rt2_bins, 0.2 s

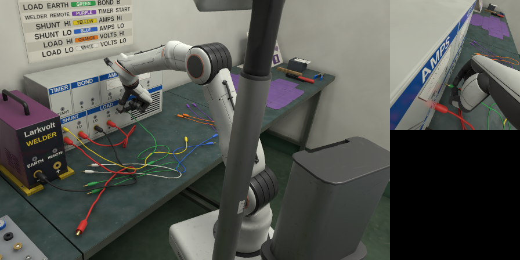R 772 133 97, 27 30 -91, 40 -90 -18, 0, tips 23 49 155, 27 74 158, 9 64 90, -14 61 80, -31 59 73. Base. Camera -440 486 717, 75 -44 -49, -47 -88 8

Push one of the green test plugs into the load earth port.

0 131 129 128 128 128 128 255 128 128 128 128 128 128 128 128 128 128 128 128 128 128 128 128 128 128
